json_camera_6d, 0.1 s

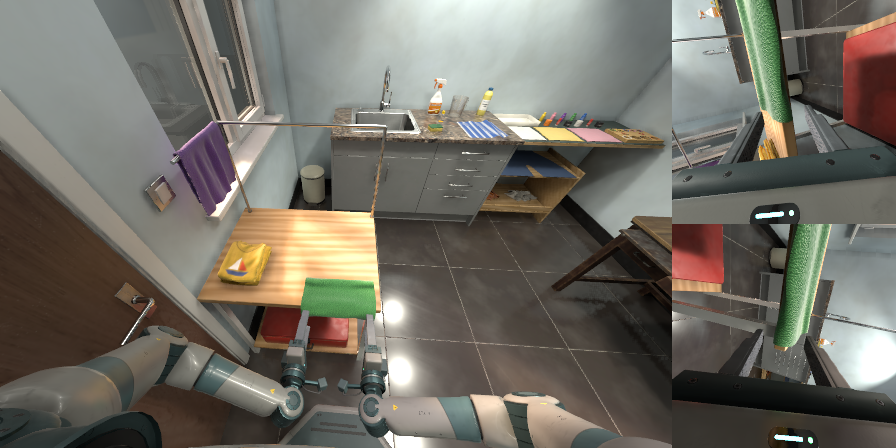R 116 363 794, 7 -46 89, 2 -89 -46, 70. L -108 352 806, 7 -45 89, -3 89 45, 69. Base. Head 4 45. Camera 1629, 0 -71 -71
{"right": {"position": [0.116, 0.363, 0.794], "rotation": [-0.997, -0.051, 0.052, 0.021, -0.889, -0.458], "gripper": 0.070}, "left": {"position": [-0.108, 0.352, 0.806], "rotation": [0.997, 0.055, -0.049, -0.027, 0.891, 0.454], "gripper": 0.069}, "base": [0.000, 0.000, 0.000], "head": [0.071, 0.786]}

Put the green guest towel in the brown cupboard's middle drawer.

{"right": {"position": [0.116, 0.362, 0.799], "rotation": [-0.997, -0.051, 0.052, 0.021, -0.889, -0.457], "gripper": 0.070}, "left": {"position": [-0.109, 0.350, 0.810], "rotation": [0.997, 0.055, -0.048, -0.027, 0.891, 0.454], "gripper": 0.069}, "base": [0.000, 0.000, 0.000], "head": [0.071, 0.787]}
